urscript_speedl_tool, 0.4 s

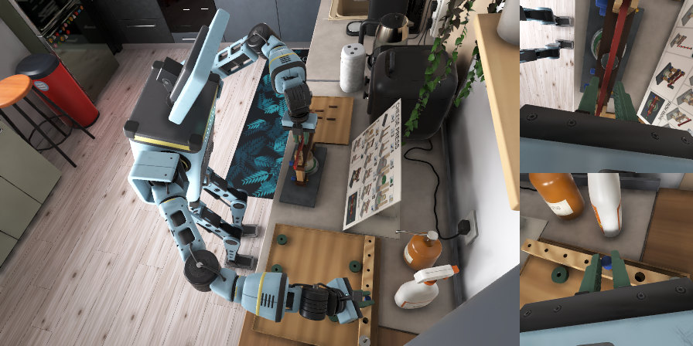R 143 1029 242, 74 65 17, 23 -1 -97, 16. L -3 906 770, 0 100 2, 96 1 -29, 24. Base. Camera 2028, -14 81 57, 99 17 0

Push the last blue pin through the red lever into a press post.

speedl(in_tool([0.047, 0.001, -0.041, 0.00, 0.00, 0.00]), a=5) # right
rq_move(255) # right
speedl(in_tool([0.009, -0.001, -0.057, 0.00, 0.00, 0.12]), a=5) # left
rq_move(200) # left
set_base([0.000, 0.000, 0.000])
